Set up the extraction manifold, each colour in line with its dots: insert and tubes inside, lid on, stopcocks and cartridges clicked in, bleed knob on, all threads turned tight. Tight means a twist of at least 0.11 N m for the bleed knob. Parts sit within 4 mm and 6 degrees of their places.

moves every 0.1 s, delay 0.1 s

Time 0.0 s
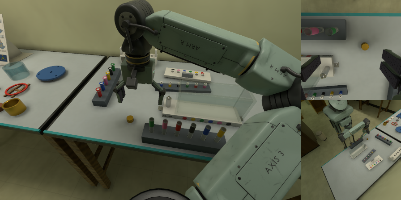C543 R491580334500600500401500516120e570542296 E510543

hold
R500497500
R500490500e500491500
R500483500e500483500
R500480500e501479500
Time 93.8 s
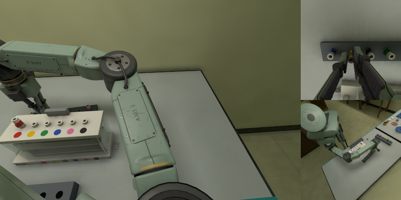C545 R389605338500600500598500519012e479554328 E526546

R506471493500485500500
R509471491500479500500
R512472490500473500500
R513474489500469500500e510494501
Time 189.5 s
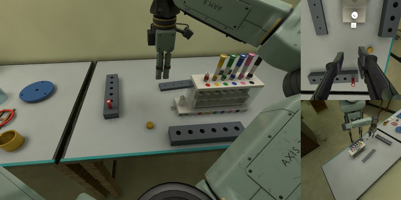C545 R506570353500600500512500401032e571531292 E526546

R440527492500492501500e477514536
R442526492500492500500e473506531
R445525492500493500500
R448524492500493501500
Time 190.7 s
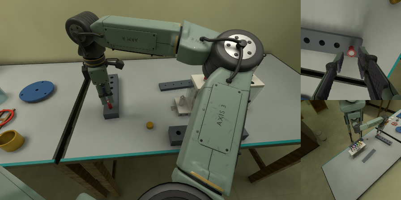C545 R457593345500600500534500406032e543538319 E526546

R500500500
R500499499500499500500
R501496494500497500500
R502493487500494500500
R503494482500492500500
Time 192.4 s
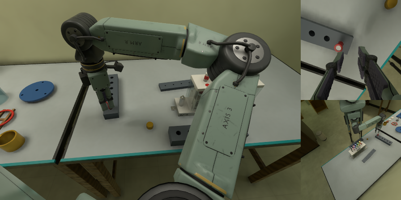C545 R458591338500600500550500413032e546540318 E526546

R497503518
R497507516500499500500
R498506510
hold
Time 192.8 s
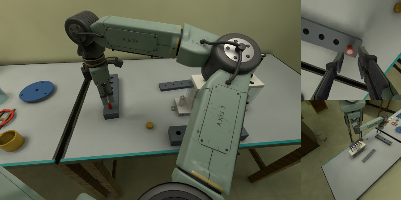C545 R457593345500600499551499414032e543541320 E526546

R500500500
hold
R500499499
R501496494
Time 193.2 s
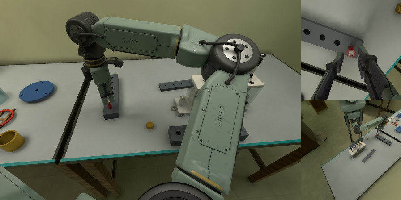C545 R457593345500600500551500414032e543541321 E526546

R502493488
R503494482
R504498480
R503503481
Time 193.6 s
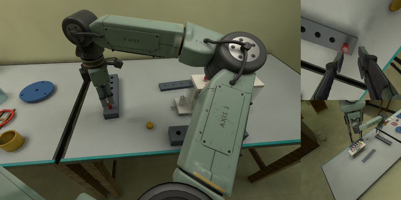C545 R458591339500600500551500414032e545539319 E526546

R503507484
R502506491
hold
hold
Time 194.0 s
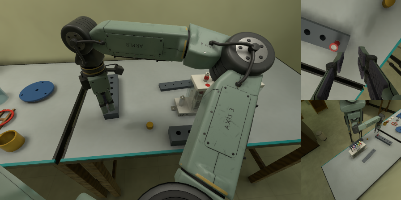C545 R459593334500600500551500414032e547539317 E526546

hold
R498496506
R497493513500501499500
R497494518
R497498520e493504506
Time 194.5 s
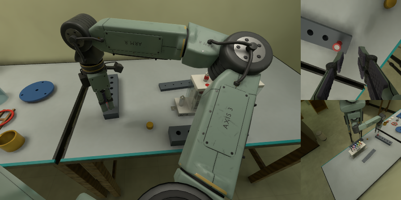C545 R458591337500600500550500414032e546539318 E526546

R497504519
R497508516
R499506510
hold
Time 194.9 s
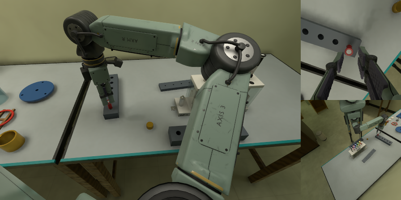C545 R457592344501600499550499413032e543541320 E526546

hold
hold
R501496494
R502493487
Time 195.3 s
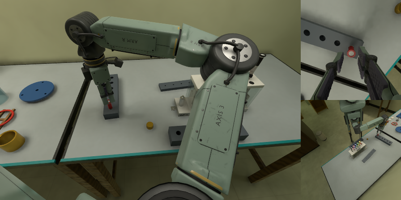C545 R457593345501600500550499413032e543541321 E526546

R503494482
R503498480
R503503482500500501500
R503507484
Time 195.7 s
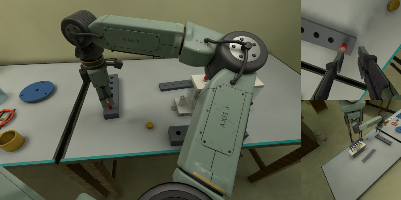C545 R458591339501600500550500413032e545539318 E526546

R502506491500500500500
hold
hold
R500500499
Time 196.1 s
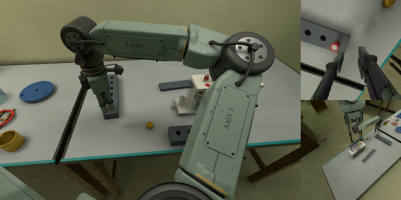C545 R459593334500600501550501413032e547539317 E526546

R500499500
R499497506
R498494513
R497495518
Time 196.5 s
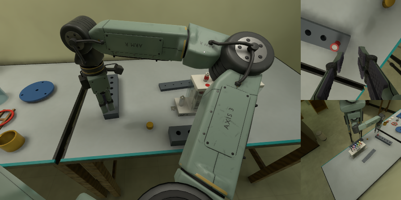C545 R458592335500600500550500413032e547539318 E526546

R497498519
R497504518
R497507516
R498506510
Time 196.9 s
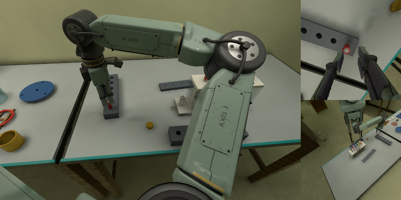C545 R457591342500600500550500413032e544539319 E526546

hold
hold
hold
hold
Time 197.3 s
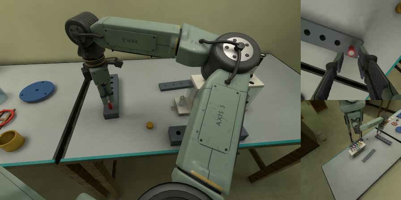C545 R457593345500600500550500413032e543540320 E526546

R500510499e501508503
R500520499
R500526500
R500525500500500500478
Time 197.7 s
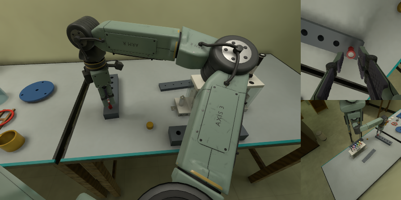C545 R457596345500600500550500413032e543543321 E526546

R500517500
R500509500
R500502500
hold
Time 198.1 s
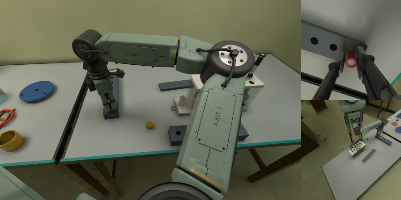C545 R457604345500600500550500413020e544545322 E526546

hold
hold
hold
R499493500
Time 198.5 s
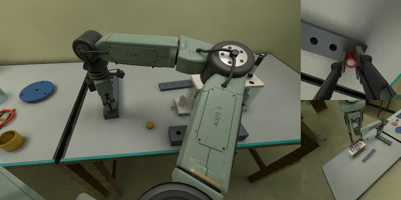C545 R457604345500600500550500413017e544545322 E526546

R499486499
R499480499
R500478500499501500500
R505475502499502500500
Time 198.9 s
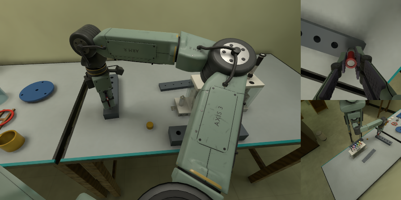C545 R456599344500600500550500413017e544543321 E526546

R512473503500504500500
R523472504500506500500
R533472505500507500500e522492483
R544473506500508500500e529495479
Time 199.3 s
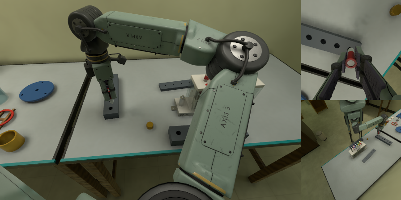C545 R461588346500600500545500411017e546538318 E526546

R552473506500509500500e533495474
R560473506500509499500e535495470
R563474506500510499500e533497469
R568474507499511499500
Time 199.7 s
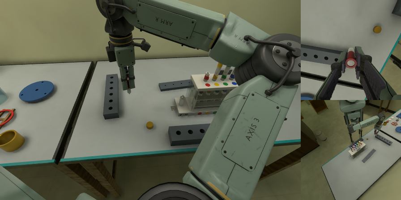C545 R482577348499600500534501406017e560536307 E526546

R570475506499511499500
R571476506500510499500
R570477506500510499500e522501470
R568479506500511500500e518502474
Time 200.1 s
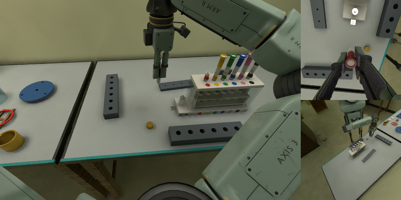C545 R510566351500600500520500402017e572536293 E526546

R565481506500511500500e514501478
R558485505500510499500
R552488505500509499500
R543492504500508499500
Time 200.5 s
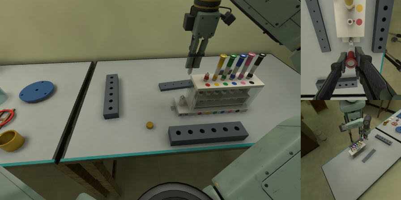C545 R537558353499600500505500400017e579536284 E526546

R533496504500507499500
R520501503500506499500
R509505502500505499500
R503504501
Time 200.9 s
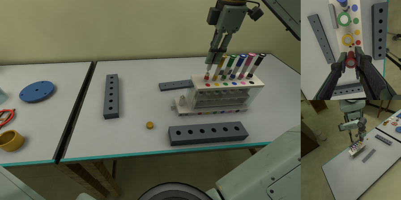C545 R551556355499600500494500400017e581536280 E526546

hold
hold
hold
R498502500
R498504500
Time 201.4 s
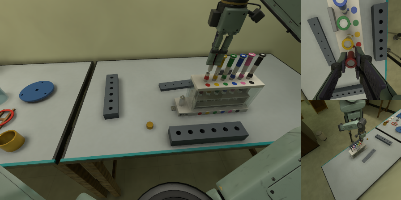C545 R552557355500600500492500400017e581536280 E526546

R498507500
R499510500
R500516500
R500522501
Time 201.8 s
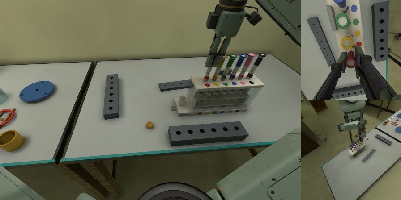C545 R551559355500600501492501400017e581537280 E526546

R501521501
R501517502
hold
hold
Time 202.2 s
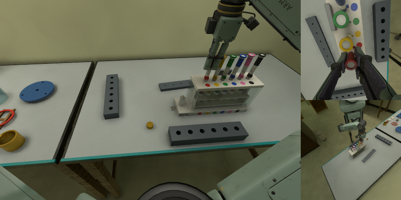C545 R551561355500600501492501400017e582538279 E526546

R501506501
R501501501499500501511
R501500501
hold
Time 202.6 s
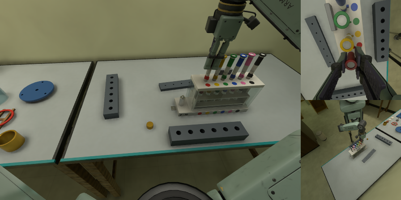C545 R551561355500600500492500400019e582538279 E526546

R500499500
hold
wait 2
R493497500500501500500
R486494501
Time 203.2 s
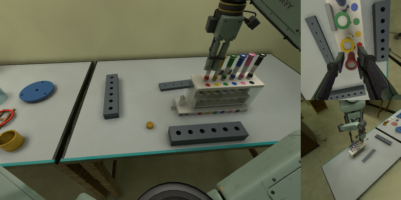C545 R551561355500600500492500400028e582538279 E526546

R479493501500499500500e493496510
R477495500500495500500
R474502497500488500500
R470510493500480501516
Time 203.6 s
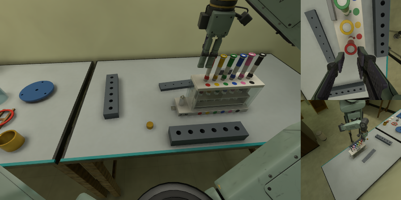C545 R544559355500600500494500400028e580536282 E526546

R467520488500473502500
R466528485499468503500e506512501
R464536481498463504500e507517503
R463541479497459505500e506517504
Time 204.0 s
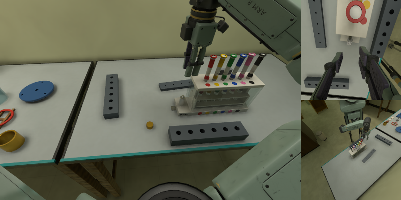C545 R530566351498600499529500404040e581540284 E526546

R463544478497457505500e504519508
R463546477496456504500e501515510
R465545477496457503500e498514514
R467545478495458503500e496520520
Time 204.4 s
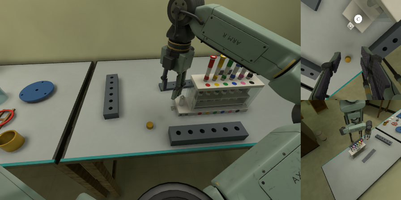C545 R515584342495600493578500437044e582547287 E526546

R469542479495461502500e494515520
R473537482496466502500e491506517
R478531484497472501500
R484523488498479501500
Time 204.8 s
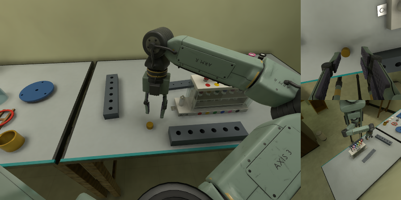C545 R502601333499599484599500489044e579552295 E526546

R491514494499487500500
hold
hold
R500499500
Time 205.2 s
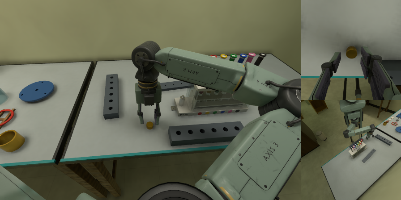C545 R498608330502598482599499510044e577555299 E526546

R500501500
R501505500501500501500
R502510500
R502513500
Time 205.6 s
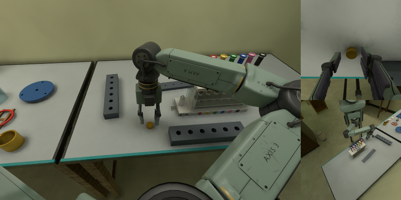C545 R498609330501599483600500510044e577555299 E526546

R500513500500500500478
R500510500
R500505500
hold
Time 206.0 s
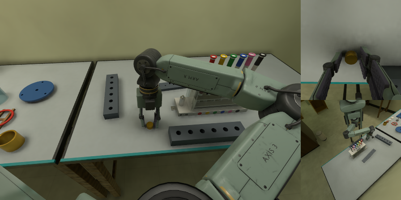C545 R499614330501599483600500510037e578558299 E526546

hold
R500500500
hold
R500500500500500500494
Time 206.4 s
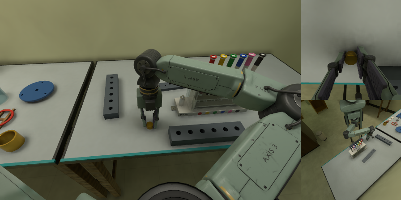C545 R499614330501599483600500510027e578558299 E526546

hold
hold
R501495500
R502490500500498500500
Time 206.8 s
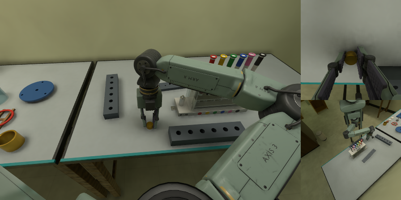C545 R499614330501599483600500510027e578558299 E526546

R504486502500494500500
R507485503500489500500
R510484505499483500500e498485496
R512482507500477500500e498482495
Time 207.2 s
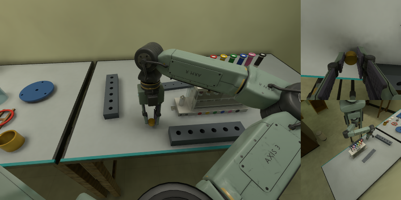C545 R501608330503599483598501521027e578556298 E526546

R514482509500473499500e498487497
R516482509500469500500e498484494
R518483511500465500500e499487494
R519483512500462500500e501493495
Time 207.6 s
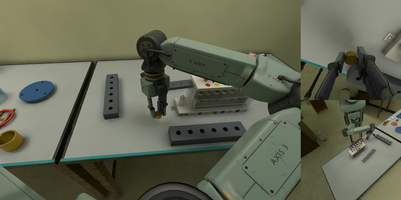C545 R507600334509599486582501558027e578550296 E526546

R519484513500460499500e501491493
R520484513500459499500e503493491
R520484513500457500500e504490487
R520486513500458500500e506494487
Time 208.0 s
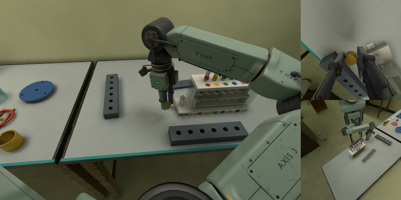C545 R515594340516599493537500593027e578546293 E526546

R521488513500457500500e508501488
R520490513500458500500e508498485
R519493513500460499500e508499485
R517494512500461499500
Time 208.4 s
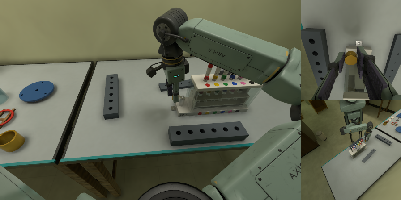C545 R523589345517599503479501598027e581545288 E526546

R515498510500464500500e509508488
R514501509500468500500e508501485
R512504507500472500500e508504487
R510506506500477500500
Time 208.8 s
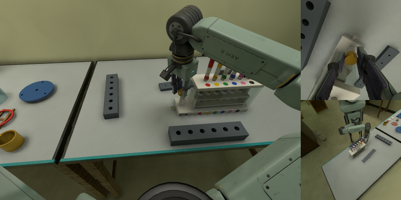C545 R529589349513599511435501576027e585547282 E526546

R506508504501484500500
R504507502500489500500
R502504500
hold
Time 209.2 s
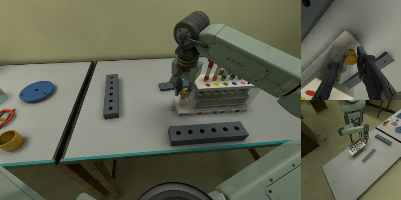C545 R532592351510599513420500560027e587551280 E526546

hold
hold
R500502500501500500500
R500505501
R500507501
